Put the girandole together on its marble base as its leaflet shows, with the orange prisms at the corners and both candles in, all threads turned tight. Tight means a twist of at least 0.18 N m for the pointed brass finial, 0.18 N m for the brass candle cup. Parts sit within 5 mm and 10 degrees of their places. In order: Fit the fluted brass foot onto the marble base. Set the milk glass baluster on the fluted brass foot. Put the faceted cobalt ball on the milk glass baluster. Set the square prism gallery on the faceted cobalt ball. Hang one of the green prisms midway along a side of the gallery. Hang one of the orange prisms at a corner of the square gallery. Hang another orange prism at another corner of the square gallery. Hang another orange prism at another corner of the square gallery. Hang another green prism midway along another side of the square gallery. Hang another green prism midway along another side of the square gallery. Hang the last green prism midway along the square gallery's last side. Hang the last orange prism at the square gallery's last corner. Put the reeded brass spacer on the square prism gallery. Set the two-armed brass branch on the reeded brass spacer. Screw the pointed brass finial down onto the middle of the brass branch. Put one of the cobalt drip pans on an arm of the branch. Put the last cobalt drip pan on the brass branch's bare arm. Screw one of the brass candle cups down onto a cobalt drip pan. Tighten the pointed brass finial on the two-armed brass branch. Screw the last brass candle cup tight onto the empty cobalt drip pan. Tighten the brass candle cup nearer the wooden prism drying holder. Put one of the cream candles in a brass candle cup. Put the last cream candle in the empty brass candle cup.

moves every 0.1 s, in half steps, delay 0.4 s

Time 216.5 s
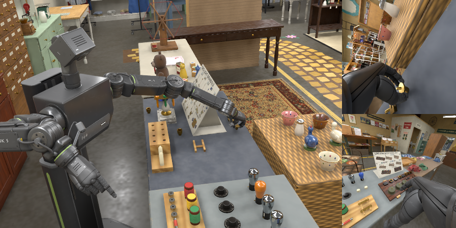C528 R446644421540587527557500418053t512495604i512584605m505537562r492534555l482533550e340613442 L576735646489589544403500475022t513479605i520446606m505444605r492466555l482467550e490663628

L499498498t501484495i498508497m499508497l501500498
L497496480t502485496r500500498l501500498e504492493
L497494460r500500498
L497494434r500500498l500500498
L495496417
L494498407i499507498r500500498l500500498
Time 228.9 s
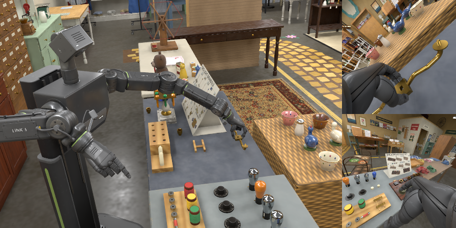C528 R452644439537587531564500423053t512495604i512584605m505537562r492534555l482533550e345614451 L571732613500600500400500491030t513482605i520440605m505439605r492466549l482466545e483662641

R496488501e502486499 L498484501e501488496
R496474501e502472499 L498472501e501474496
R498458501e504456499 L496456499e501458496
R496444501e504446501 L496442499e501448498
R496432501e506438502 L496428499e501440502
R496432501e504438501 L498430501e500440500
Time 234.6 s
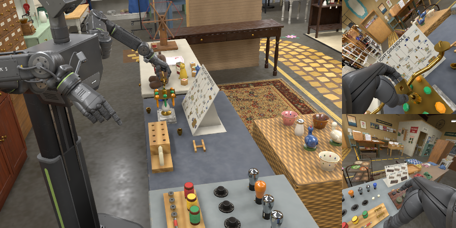C528 R452602440537587531564500423053t512495604i512584605m505537562r492534555l482533550e345571451 L476678698501600499400501491030t512483605i520440605m505440605r492464546l481465542e395589687

L496496499502500501500
hold
hold
hold
hold
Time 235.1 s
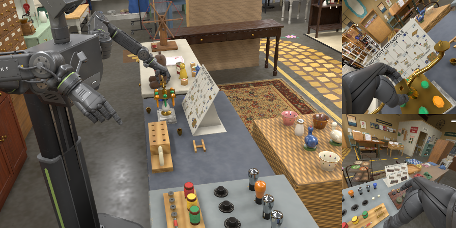C528 R452602440537588531564500423053t512495604i512584605m505537562r492534555l482533550e345571451 L475683699500600499400500491030t512483605i520440605m505440605r492464546l481465542e397591688

L504508499498498499500
L508518500e509520505
L506526502e511524505
L504528501e515518505
L500526500
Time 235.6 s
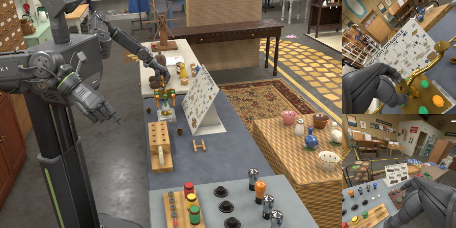C528 R452602440537587531564500423053t512495604i512584605m505537562r492534555l482533550e345571451 L475683699500600500400500491030t512483605i520440605m505440605r492464546l481465542e397591688

L498522499
L498516499501498498500
L498512499501494498500e499512502
L498508499500490500500
L498506499500490500500
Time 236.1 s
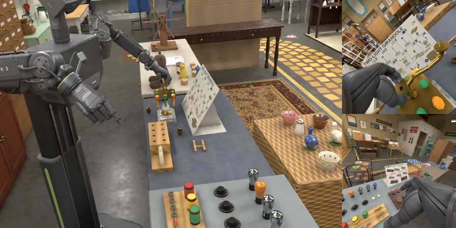C528 R452602440537587531564500423053t512495604i512584605m505537562r492534555l482533550e345571451 L477688699500600499400500490030t512483605i520440605m505440605r492464546l481465542e400594689

L498504499500492500500
hold
hold
hold
Lt504469489i499515496
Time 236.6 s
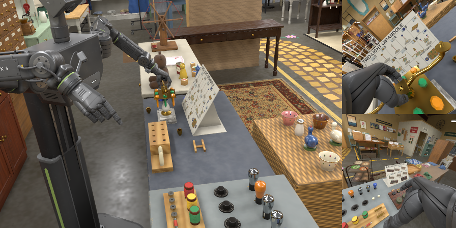C528 R452602440537587531564500423053t512495604i512584605m505537562r492534555l482533550e345571451 L476692699501600499401500486030t511483605i520440605m505440605r492464546l481465542e399598689

hold
hold
hold
L499496498
L499498496
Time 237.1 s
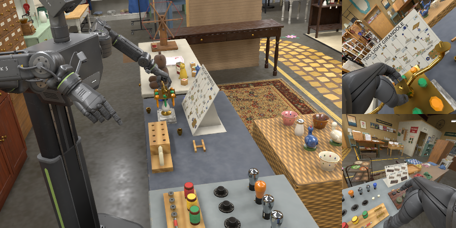C528 R452602440537587531564500423053t512495604i512584605m505537562r492534555l482533550e345571451 L476692699501600499401501484030t512483605i520440605m505440605r492464546l481465542e398600689

hold
hold
hold
hold
L499498498t503483496i499508498m500508497
Lt501500500i500500501m500501500
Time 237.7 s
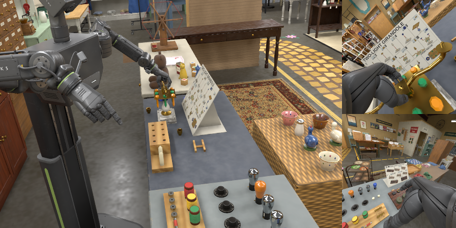C528 R452602440537587531564500423053t512495604i512584605m505537562r492534555l482533550e345571451 L476692699501600499401501485030t511483605i521440605m505440605r492464546l481465542e397600689

Lt500501500i500499500m500499500
L499500498t500501500i500498500m500499500
Lt500501500m500498500
Lt501502500i500497500m500498500
Lt501508500i500492500m500492500r500502502l500501503
Lt501507500r500502505l500501502
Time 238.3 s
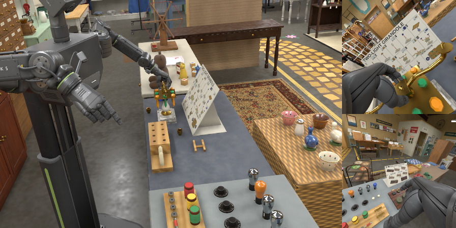C528 R452602440537587531564500423053t512495604i512584605m505537562r492534555l482533550e345571451 L477692699501600499401501485034t511485605i521439606m505438605r492464546l481465542e397600689

Lt501504500i499495500m500496500r500501504l501502505
Lr500500506l500501502
Lr500500504l501502503
L498498499r500500504l501501502
L500488500
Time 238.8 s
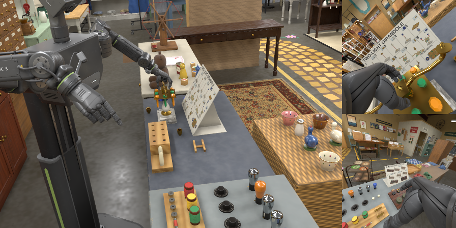C528 R452602439537587531564500423053t512495604i512584605m505537562r492534555l482533550e345571451 L477692699501600499401501485048t512492605i521431606m506430605r492466550l481466545e397601689

L501470498l500500501
L510456486500502500500l500500501
L531448465500510500500
L553452443500516500500
L571462421500522500500l500499501e536506506
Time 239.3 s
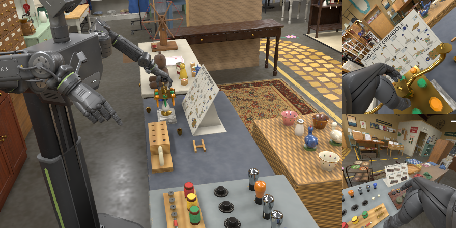C528 R452602440537587531564500423053t512495604i512584605m505537562r492534555l482533550e345571451 L476692699501600499401501485049t512492605i520430606m506431605r492466555l482468548e397600689

L581470409500524500500
L586472407500526500500
L584474408500526500500
L578476415500524500500
L565480428501522498500e562512502
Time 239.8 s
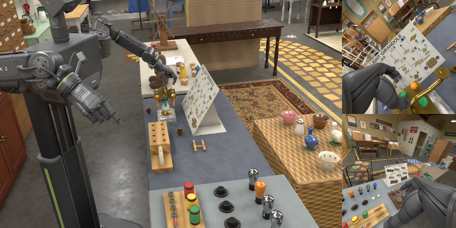C528 R452602439537587531564500423053t512495604i512584605m505537562r492534555l482533550e345571451 L485683690500600499400500493049t512492605i520430606m506431605r492466555l482467550e400596689

L550484444501516498500e548512500
L534488462501512498500e532512499
L517494478e519506499
hold
hold
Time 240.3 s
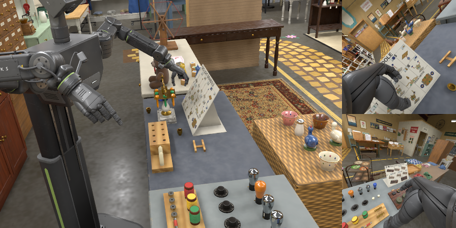C528 R452602439537588531564500423053t512495604i512584605m505537562r492534555l482533550e345571451 L501678673500600500400500509049t512492605i520430606m506431605r492466555l482467550e413599690

hold
hold
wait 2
L497498503
hold
hold
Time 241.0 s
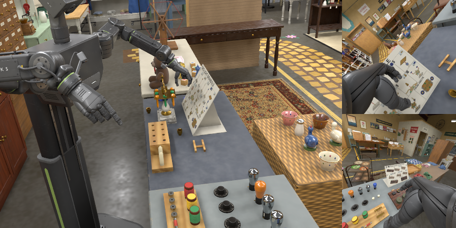C528 R452602439537587531564500423053t512495604i512584605m505537562r492534555l482533550e345571451 L504678669500600500401501513049t512492605i520430606m506431605r492466555l482467550e417600690

hold
L498500499
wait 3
B498504500
B495511500
B491519500
B487527500
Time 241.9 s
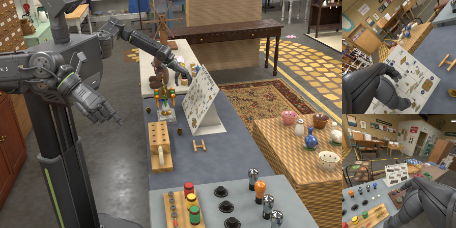C528 R452602439537587531564500423053t512495604i512584605m505537562r492534555l482533550e345571451 L504678670501600500401501513049t512492605i520430606m506431605r492466555l482467550e417600690

B484534500
B481541499
B478547499
B476551500
B474555500
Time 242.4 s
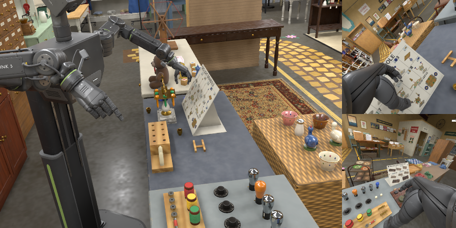C528 R452603449537587531564500423053t512495604i512584605m505537562r492534555l482533550e345571460 L504677679501600500401501513049t512492605i520430606m506431605r492466555l482467550e416600699

B472559499
B471562499
B471563500
B470564500
B470563500
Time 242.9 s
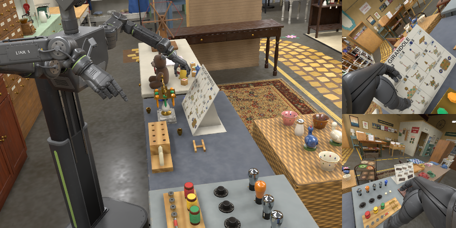C528 R452602476537587531564500423053t512495604i512584605m505537562r492534555l482533550e345571488 L504677706501600500401501514049t512492605i520430606m506431605r492466555l482467550e416600727

B471561499
B473558499
B475555500
B477550500
B479545500
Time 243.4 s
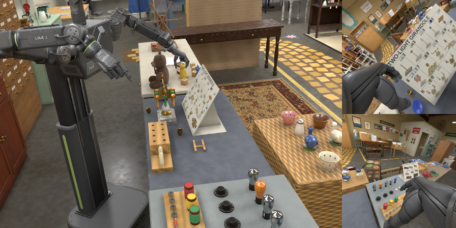C528 R451602518537588531564500423053t512495604i512584605m505537562r492534555l482533550e344571526 L504678748500600500401500514049t512492605i520430606m506431605r492466555l482467550e416600765

B481539500
B485532500
B489524499
B492517499
B495509500
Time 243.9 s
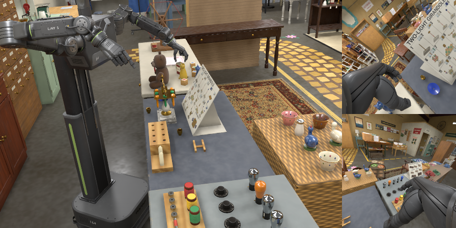C528 R451602546537588530564500423053t512495604i512584605m505537562r492534555l482533550e344571558 L504678776500600500401501514049t512492605i520430606m506431605r492466555l482467550e416600797

hold
hold
hold
hold
hold
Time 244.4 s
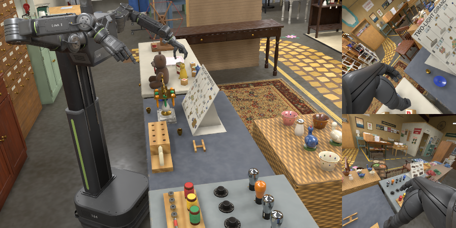C528 R450602559538588530563500423053t512495604i512584605m505537562r492534555l482533550e343572571 L503678789501600500401501514049t512492605i520430606m506431605r492466555l482467550e416600810

hold
hold
hold
hold
L507514490500502500500t500495500i500504500m500505500
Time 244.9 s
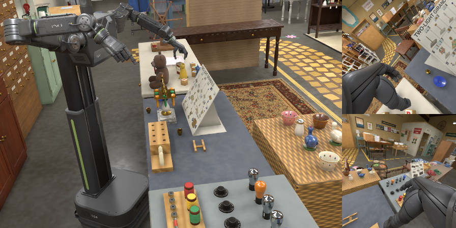C528 R450602558538587531563500423053t512495604i512584605m505537562r492534555l482533550e343571571 L503678788500600500401500514049t512492605i520430606m506431605r492466555l482467550e416600810

L519532478500506500500
L534556462500510500500i500505500m500505500
L548574450500514500500i500501500m500501500
L556588439500518500500t501489498i500506499m500505499r500500499l500500499
L561596435500520500500t500499500i500502500m500501500r499500500l500501500
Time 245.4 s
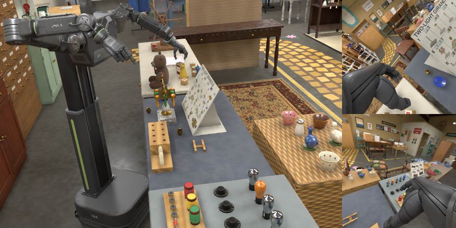C528 R450602559538587531563500423053t512495604i512584605m505537562r492534555l482533550e343571571 L504679788501600500401501514044t512490605i520432606m506433605r492466555l482467550e416600810

L564600431502520499500t501492499i500505499m500504499r500500499l500500499
L564600431502520499500t500504500i500499500m500498500r500500501l500500501
L565600430502520499500t500503500
L563600429500520500500
L558598432500520500500
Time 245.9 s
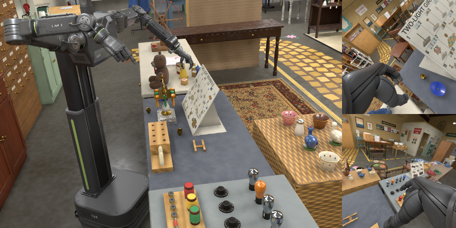C528 R450602559538587531563500423053t512495604i512584605m505537562r492534555l482533550e343571571 L514695777500600499403500525032t513482604i520438605m506438605r491466555l482467550e435604806

L550592438500518500500i500499500
L534578456
L518562474
L505540489
hold
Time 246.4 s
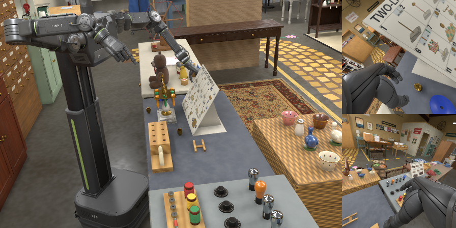C528 R450602559538587531563500423053t512495604i512584605m505537562r492534555l482533550e343571571 L528715764500600500407500538036t513485604i520437605m506436605r492466556l482467551e460613792

hold
hold
L500498500
hold
hold
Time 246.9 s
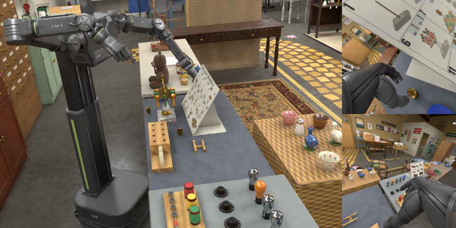C528 R450602559538587531563500423053t512495604i512584605m505537562r492534555l482533550e343571571 L531725760500600500409500541036t513485604i520436605m506436605r492466556l482467551e466623783

L500518500500502500500
L499538502
L499558502
L498566499
L498564499
L496554501
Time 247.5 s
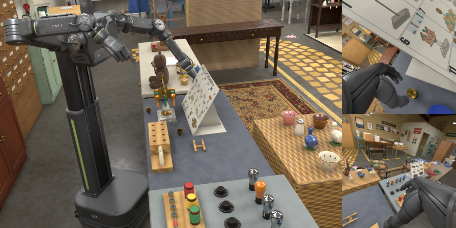C528 R450602559538587531563500423053t512495604i512584605m505537562r492534555l482533550e343571571 L531726760500600500409500542036t513485604i520436605m506436605r492466556l482467551e466624783

L496534501
hold
hold
hold
hold
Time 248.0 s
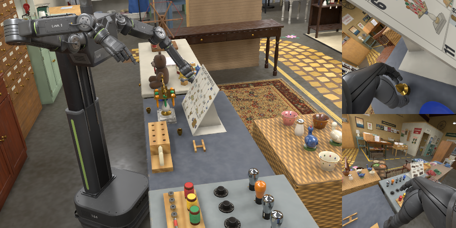C528 R450602559538587531563500423053t512495604i512584605m505537562r492534555l482533550e343571571 L531738760500600500409500542036t513485604i520436605m506436605r492466556l482467551e467635776

Lt500497500i500502500m500502500
Lt500495500i500505500m500504500
hold
Lt500496500i500504500m500504500
Lt500497500i500504500m500504500
Lt500497500i500504500m500504500
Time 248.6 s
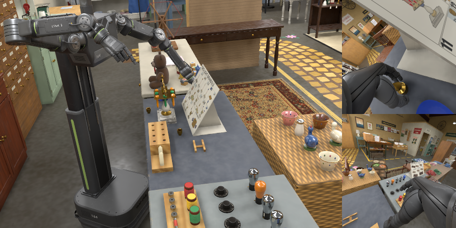C528 R450602559538587531563500423053t512495604i512584605m505537562r492534555l482533550e343571571 L531740760500600501409500542034t513484604i520437605m506437605r492466556l482467551e466637775

Lt500497500i500504500m500504500
Lt500496500i500505500m500504500
Li500501500m500501500r500500499l500500499
Lt501488497i499505498m500504498r500500498l501500498
Lt502480493i499508497m499508496r500500497
Lt502478492i499510497m499509496l501500498
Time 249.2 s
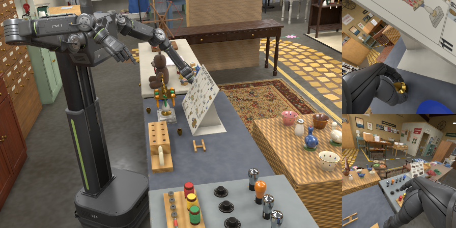C528 R450602559538587531563500423053t512495604i512584605m505537562r492534555l482533550e343571571 L531740760500600501409500542022t513479605i520445606m506444605r492466556l482467551e466637775

L500496500i499512497m499511496r500500498l501500498
L498480499r500500498
L498462499i498512496r500500498l500500498
L498450501r500500498l500500498
L498450501
L496464501r500500498l500500498
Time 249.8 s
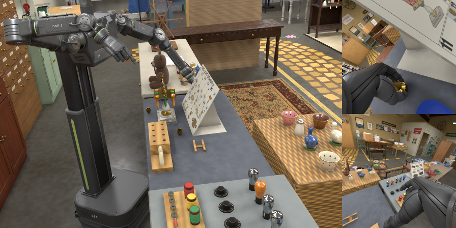C528 R450602559538587531563500423053t512495604i512584605m505537562r492534555l482533550e343571571 L531740760500600501409500542019t513476604i520445605m505445605r492466553l483467548e466637775

hold
L498490499
Lr500499498l500499499
hold
hold
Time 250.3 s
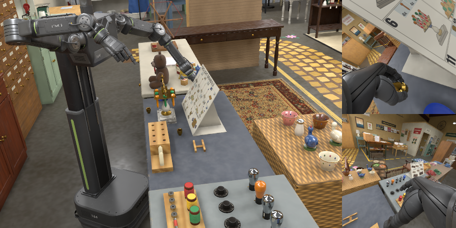C528 R450602559538587531563500423053t512495604i512584605m505537562r492534555l482533550e343571571 L531732760500600501409500542018t513477604i520446605m505445605r492466550l482467545e466630780

hold
R496488501e502488501 L496488501e502490499
R498472501e502472501 L498472501r499499499l500499499e502472499
R498452501e502456501 L498452499e502454501
R498440501e504446501 L498438499e501442502
R496436501e502442501 L498434499e501438502
